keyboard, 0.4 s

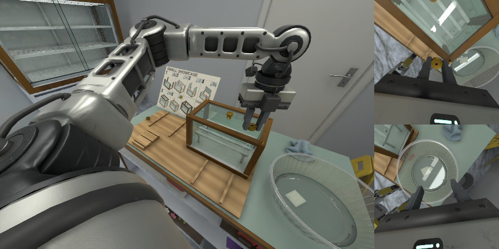R 481 243 148, -6 95 30, 98 0 20, 67. L 194 243 298, -1 100 -1, 100 1 -9, 26. Base. Head 47 39. Camera 514, 0 63 78, 100 0 0

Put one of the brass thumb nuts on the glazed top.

L> d38 f7 s15 x25
